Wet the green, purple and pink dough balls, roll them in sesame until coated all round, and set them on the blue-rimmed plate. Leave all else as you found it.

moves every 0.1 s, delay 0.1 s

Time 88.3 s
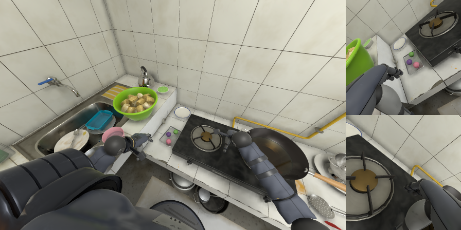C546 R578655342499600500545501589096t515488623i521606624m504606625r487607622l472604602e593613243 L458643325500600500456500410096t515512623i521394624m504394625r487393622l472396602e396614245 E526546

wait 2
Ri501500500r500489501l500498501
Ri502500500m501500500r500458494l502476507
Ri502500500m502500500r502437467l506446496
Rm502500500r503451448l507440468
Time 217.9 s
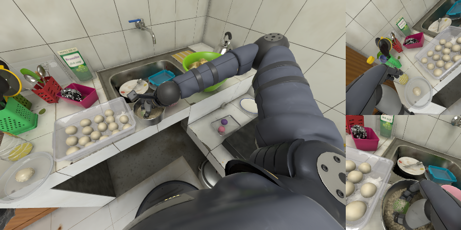C552 R470603334468594488463500593030t521527625i521569626m504575625r491538559l479538554e570538337 L393553257500600500541500409096t515512623i521394624m504394625r487393622l472396602e370560186 E476552

hold
hold
hold
hold
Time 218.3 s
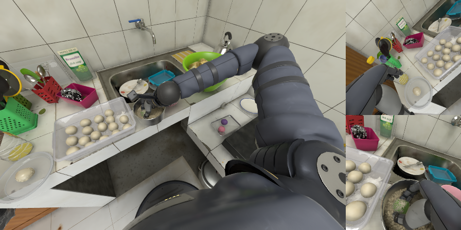C552 R470603334468594488463500593030t521527625i521569626m504575625r491538559l479538554e570538337 L393553257500600500541500409096t515512623i521394624m504394625r487393622l472396602e370560186 E476552

hold
hold
hold
hold
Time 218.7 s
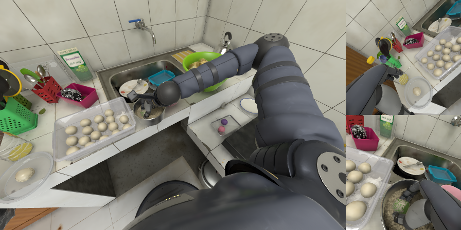C552 R469603334468594488463500593030t521527625i521569626m504575625r491538559l479538554e570538337 L393553257500600500541500409096t515512623i521394624m504394625r487393622l472396602e370560186 E476552

hold
hold
hold
hold
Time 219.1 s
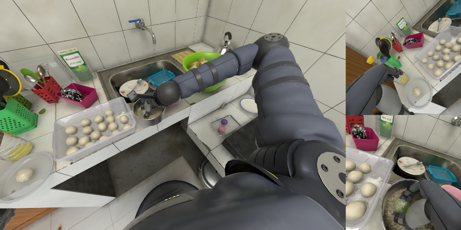C552 R470603334468594488463500593030t521527625i521569626m504575625r491538559l479538554e570538337 L393553257500600500541500409096t515512623i521394624m504394625r487393622l472396602e370560186 E476552

hold
hold
hold
hold
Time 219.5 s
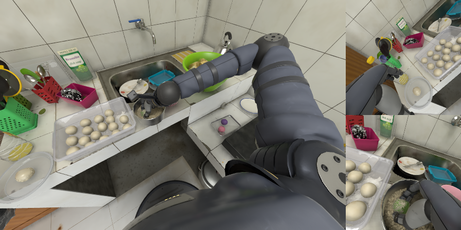C552 R470603334468594488463500593030t521527625i521569626m504575625r491538559l479538554e570538337 L393553257500600500541500409096t515512623i521394624m504394625r487393622l472396602e370560186 E476552

hold
hold
hold
hold
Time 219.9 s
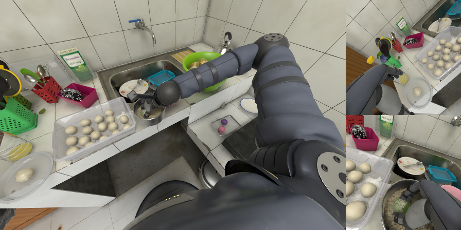C552 R470603334468594488463500593030t521527625i521569626m504575625r491538559l479538554e570538337 L393553257500600500541500409096t515512623i521394624m504394625r487393622l472396602e370560186 E476552

hold
hold
hold
hold
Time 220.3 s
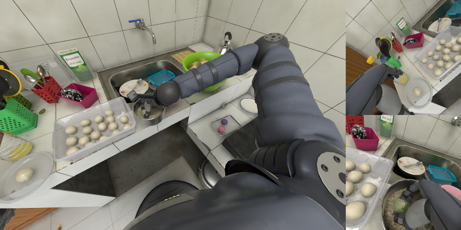C552 R470603334468594488463500593030t521527625i521569626m504575625r491538559l479538554e570538337 L393553257500600500541500409096t515512623i521394624m504394625r487393622l472396602e370560186 E476552

hold
hold
hold
hold
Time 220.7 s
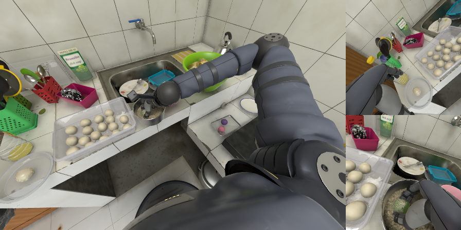C552 R470603334468594488463500593030t521527625i521569626m504575625r491538559l479538554e570538337 L393553257500600500541500409096t515512623i521394624m504394625r487393622l472396602e370560186 E476552

hold
hold
hold
hold
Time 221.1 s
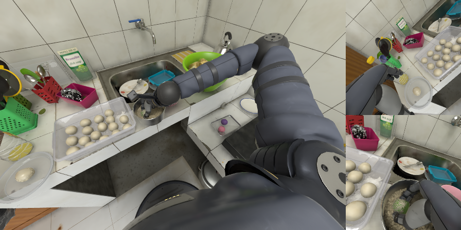C552 R470603334468594488463500593030t521527625i521569626m504575625r491538559l479538554e570538337 L393553257500600500541500409096t515512623i521394624m504394625r487393622l472396602e370560186 E476552

hold
hold
hold
hold
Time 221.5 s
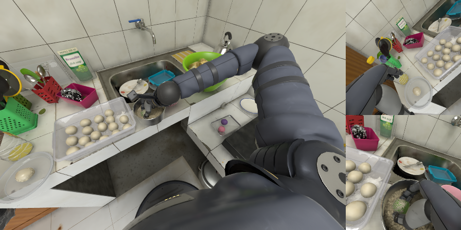C552 R470603334468594488463500593030t521527625i521569626m504575625r491538559l479538554e570538337 L393553257500600500541500409096t515512623i521394624m504394625r487393622l472396602e370560186 E476552

hold
hold
hold
hold
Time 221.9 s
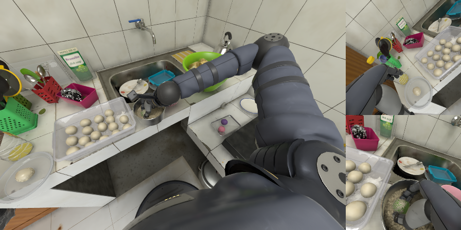C552 R470603334468594488463500593030t521527625i521569626m504575625r491538559l479538554e570538337 L393553257500600500541500409096t515512623i521394624m504394625r487393622l472396602e370560186 E476552

hold
hold
hold
hold
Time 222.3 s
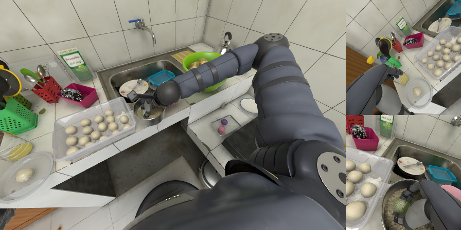C552 R470603334468594488463500593030t521527625i521569626m504575625r491538559l479538554e570538337 L393553257500600500541500409096t515512623i521394624m504394625r487393622l472396602e370560186 E476552

hold
hold
hold
hold
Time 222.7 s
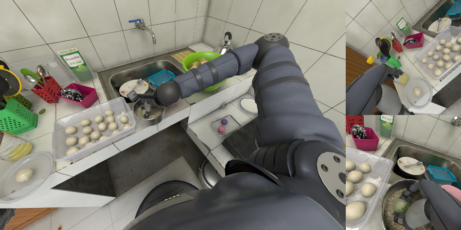C552 R470603334468594488463500593030t521527625i521569626m504575625r491538559l479538554e570538337 L393553257500600500541500409096t515512623i521394624m504394625r487393622l472396602e370560186 E476552

hold
hold
hold
hold
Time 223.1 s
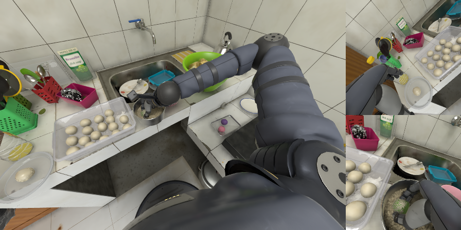C552 R470603334468594488463500593030t521527625i521569626m504575625r491538559l479538554e570538337 L393553257500600500541500409096t515512623i521394624m504394625r487393622l472396602e370560186 E476552

hold
hold
hold
hold
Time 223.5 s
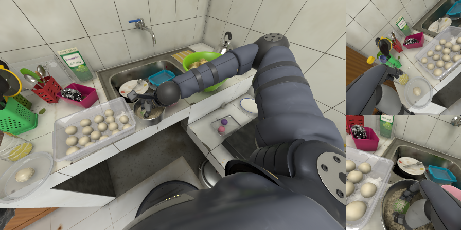C552 R470603334468594488463500593030t521527625i521569626m504575625r491538559l479538554e570538337 L393553257500600500541500409096t515512623i521394624m504394625r487393622l472396602e370560186 E476552

hold
hold
hold
hold
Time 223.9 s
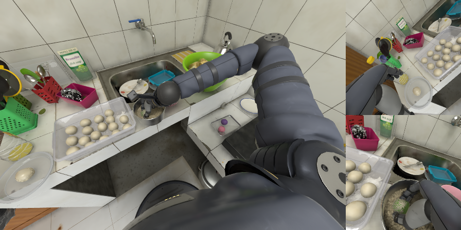C552 R470603334468594488463500593030t521527625i521569626m504575625r491538559l479538554e570538337 L393553257500600500541500409096t515512623i521394624m504394625r487393622l472396602e370560186 E476552

hold
hold
hold
hold
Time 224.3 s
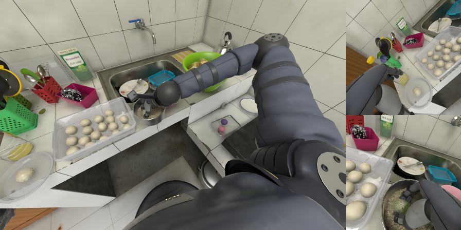C552 R470603334468594488463500593030t521527625i521569626m504575625r491538559l479538554e570538337 L393553257500600500541500409096t515512623i521394624m504394625r487393622l472396602e370560186 E476552

hold
hold
hold
hold
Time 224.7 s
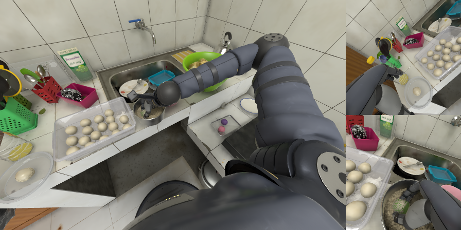C552 R470603334468594488463500593030t521527625i521569626m504575625r491538559l479538554e570538337 L393553257500600500541500409096t515512623i521394624m504394625r487393622l472396602e370560186 E476552

hold
hold
hold
hold
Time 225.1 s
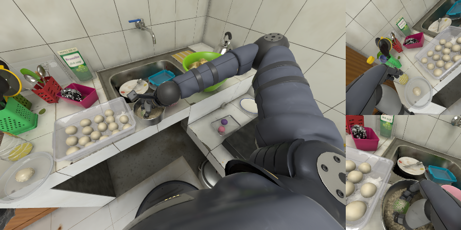C552 R470603334468594488463500593030t521527625i521569626m504575625r491538559l479538554e570538337 L393553257500600500541500409096t515512623i521394624m504394625r487393622l472396602e370560186 E476552

hold
hold
hold
hold
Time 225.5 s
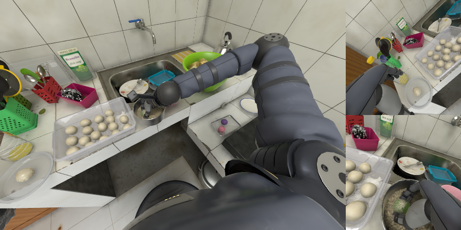C552 R470603334468594488463500593030t521527625i521569626m504575625r491538559l479538554e570538337 L393553257500600500541500409096t515512623i521394624m504394625r487393622l472396602e370560186 E476552

hold
hold
hold
hold
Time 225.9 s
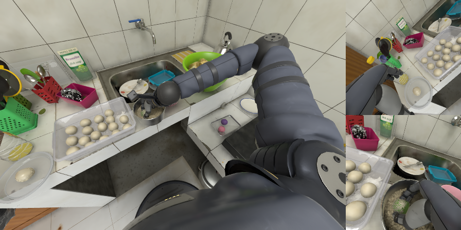C552 R470603334468594488463500593030t521527625i521569626m504575625r491538559l479538554e570538337 L393553257500600500541500409096t515512623i521394624m504394625r487393622l472396602e370560186 E476552

hold
R503500498
R505500497500500498500e501495499
R506498496501500497500e500492499
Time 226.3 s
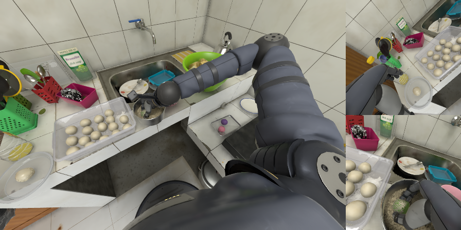C552 R470603334468594488463500593030t521527625i521569626m504575625r491538559l479538554e570538337 L393553257500600500541500409096t515512623i521394624m504394625r487393622l472396602e370560186 E476552

R507496496502500496500e500491499
R509496498502500494500
R510497500503500492500
R510497502504500489500
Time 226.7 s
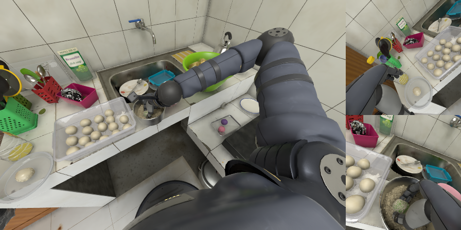C552 R473602333475596490463500593030t521527625i521569626m504575625r491538559l479538554e570534337 L393553257500600500541500409096t515512623i521394624m504394625r487393622l472396602e370560186 E476552

R509498502505500488500
R508499503506499487500
R508501503506499485500
R506503503506500485500e474485499
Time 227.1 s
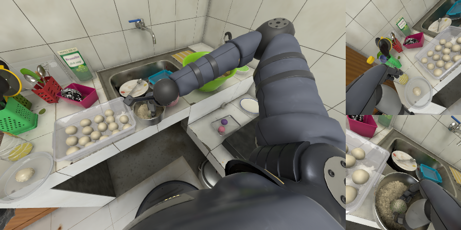C552 R478601334492600497462500593030t521527625i521569626m504575625r491538559l479538554e565529337 L393553257500600500541500409096t515512623i521394624m504394625r487393622l472396602e370560186 E476552

R504505502506501485500
R503506502506500486500
R502507503505500487500
R502507504505500488500
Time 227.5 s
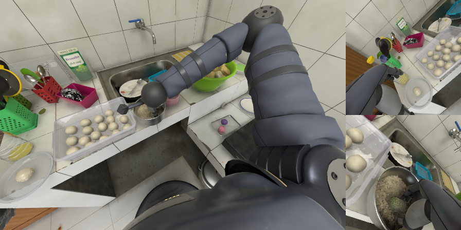C552 R481603336514599506462500593030t521527625i521568626m504575625r491538559l479538554e554524336 L393553257500600500541500409096t515512623i521394624m504394625r487393622l472396602e370559186 E476552

R502505504504500490500
R498499504
R494493504500500500500
R493492503499500504500
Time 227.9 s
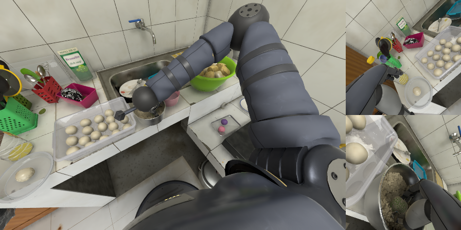C552 R481606334528595511463500593030t521526625i521567626m504575625r491538559l479538554e545525332 L392555253500600500541500409096t515512623i521394624m504394625r487393622l472396602e369561183 E476552

R492492501498500506500
R491494499498500505500
R490497497498500505500
R490499496498500506500
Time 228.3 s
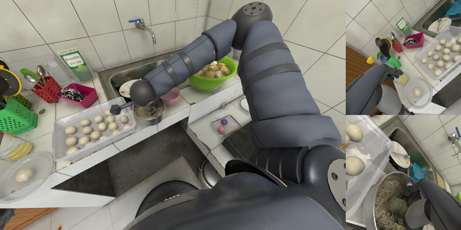C552 R478601338522597509462500593030t521526625i521568626m504575625r491538559l479538554e547523336 L393553257500600500541500409096t515512623i521394624m504394625r487393622l472396602e370559186 E476552

R491500496497500506500e501501500
R493502496497500506500
R494503496497500506500
R495504495497500507500
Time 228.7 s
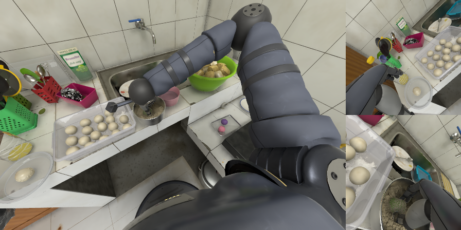C552 R473601336513599505462500593030t521527625i521568626m504575625r491538559l479538554e548524336 L393553257500600500541500409096t515512623i521394624m504394625r487393622l472396602e370559186 E476552

R496505496498500507500
R497505496498500506500
R497504496497500506500
R497503497497500507500
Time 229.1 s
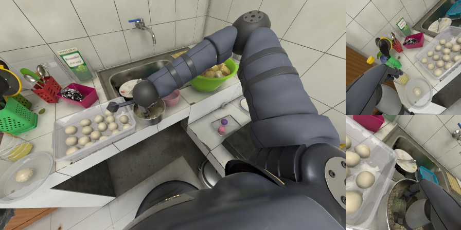C552 R471603334503600502462500593030t521527625i521568626m504575625r491538559l479538554e550527337 L393553257500600500541500409096t515512623i521394624m504394625r487393622l472396602e370559186 E476552

R497502497497500508500
R499501498498500505500
R500501499
hold
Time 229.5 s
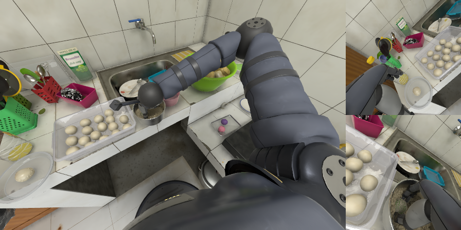C552 R469604333493600498463500593030t521527625i521568626m504575625r491538559l479538554e554530338 L393553257500600500541500409096t515512623i521394624m504394625r487393622l472396602e370559186 E476552

hold
hold
hold
hold
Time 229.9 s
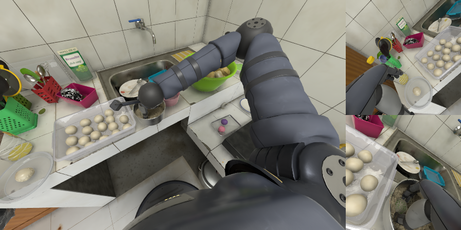C552 R469604333494600498463500593030t521527625i521568626m504575625r491538559l479538554e554530338 L394553257500600500541500409096t515512623i521394624m504394625r487393622l472396602e370559186 E476552

hold
hold
hold
hold
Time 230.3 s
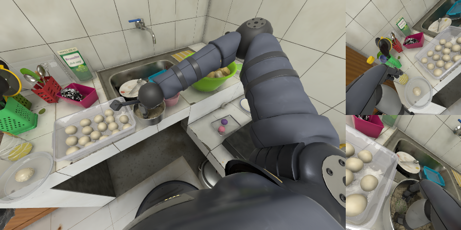C552 R469604333494600498463500593030t521527625i521568626m504575625r491538559l479538554e554530338 L393553257500600500541500409096t515512623i521394624m504394625r487393622l472396602e370559186 E476552

hold
hold
hold
hold
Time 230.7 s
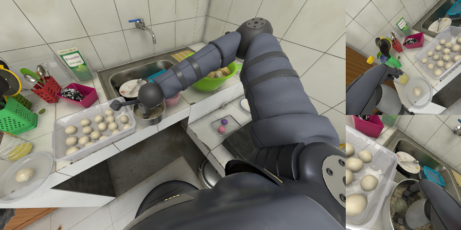C552 R469604333494600498463500593030t521527625i521568626m504575625r491538559l479538554e554530338 L393553257500600500541500409096t515512623i521394624m504394625r487393622l472396602e370559186 E476552

hold
hold
hold
hold
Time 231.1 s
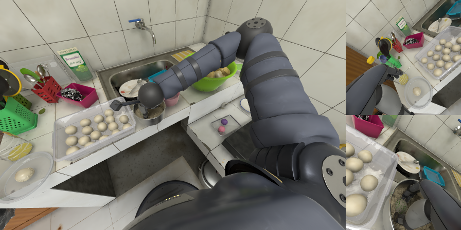C552 R469604333494600498463500593030t521527625i521568626m504575625r491538559l479538554e554530338 L393553257500600500541500409096t515512623i521394624m504394625r487393622l472396602e370559186 E476552

hold
hold
hold
hold
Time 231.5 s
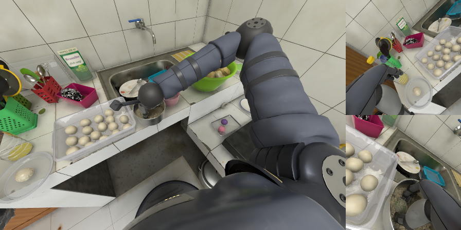C552 R469604333494600498463500593030t521527625i521568626m504575625r491538559l479538554e554530338 L393553257500600500541500409096t515512623i521394624m504394625r487393622l472396602e370559186 E476552

hold
hold
hold
hold
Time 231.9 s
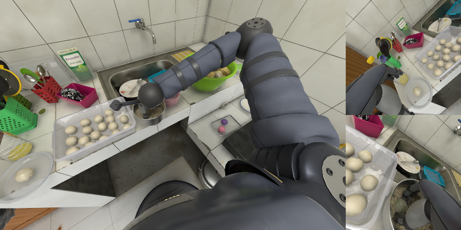C552 R469604333494600498463500593030t521527625i521568626m504575625r491538559l479538554e554530338 L393553257500600500541500409096t515512623i521394624m504394625r487393622l472396602e370559186 E476552

hold
hold
hold
hold
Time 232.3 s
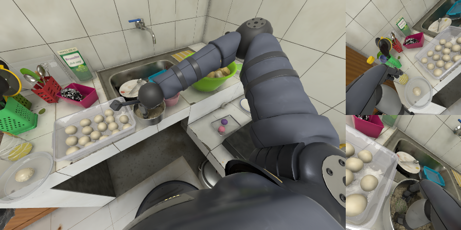C552 R469604333494600498463500593030t521527625i521568626m504575625r491538559l479538554e554530338 L393553257500600500541500409096t515512623i521394624m504394625r487393622l472396602e370559186 E476552

hold
hold
hold
hold
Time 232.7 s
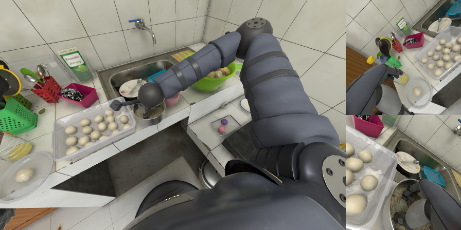C552 R469604333494600498463500593030t521527625i521568626m504575625r491538559l479538554e554530338 L393553257500600500541500409096t515512623i521394624m504394625r487393622l472396602e370559186 E476552

hold
hold
hold
hold
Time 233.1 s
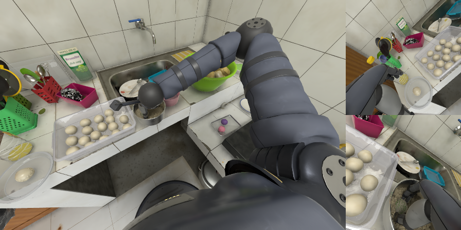C552 R469604333494600498463500593030t521527625i521568626m504575625r491538559l479538554e554530338 L393553257500600500541500409096t515512623i521394624m504394625r487393622l472396602e370559186 E476552

hold
hold
hold
hold
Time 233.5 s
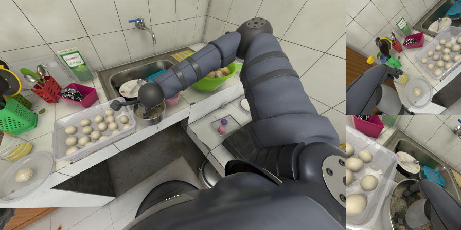C552 R469604333494600498463500593030t521527625i521568626m504575625r491538559l479538554e554530338 L393553257500600500541500409096t515512623i521394624m504394625r487393622l472396602e370559186 E476552

hold
hold
hold
hold
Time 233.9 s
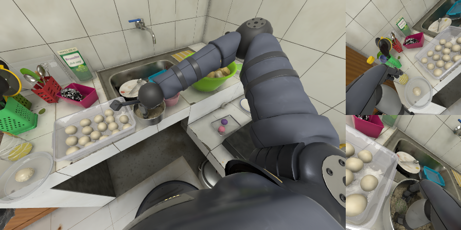C552 R469604333494600498463500593030t521527625i521568626m504575625r491538559l479538554e554530338 L393553257500600500541500409096t515512623i521394624m504394625r487393622l472396602e370559186 E476552

hold
hold
hold
hold
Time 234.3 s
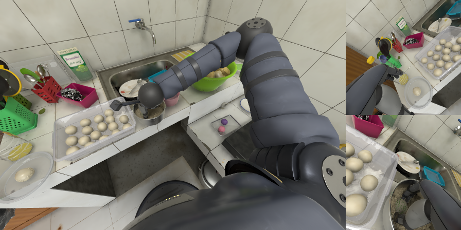C552 R469604333494600498463500593030t521527625i521568626m504575625r491538559l479538554e554530338 L393553257500600500541500409096t515512623i521394624m504394625r487393622l472396602e370559186 E476552

hold
hold
hold
hold
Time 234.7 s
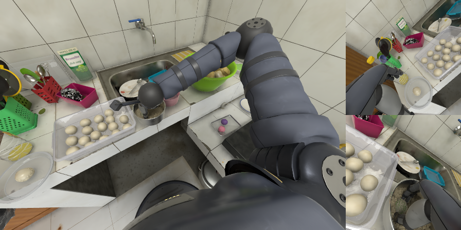C552 R469604333494600498463500593030t521527625i521568626m504575625r491538559l479538554e554530338 L393553257500600500541500409096t515512623i521394624m504394625r487393622l472396602e370559186 E476552

hold
hold
hold
hold
